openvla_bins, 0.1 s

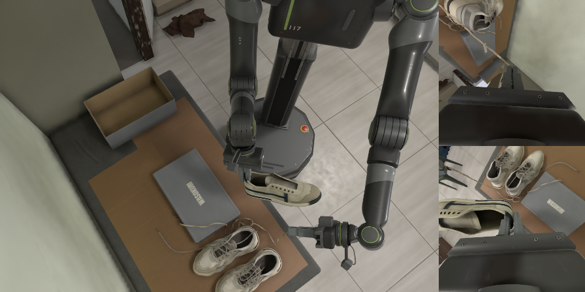R 80 99 1103, 10 71 70, -96 -12 26, 7. L 211 246 1039, -91 3 42, -42 11 -90, 2. Camera 1381, 2 -38 -92

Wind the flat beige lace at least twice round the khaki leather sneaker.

128 128 128 128 128 128 0 128 128 128 128 128 128 0
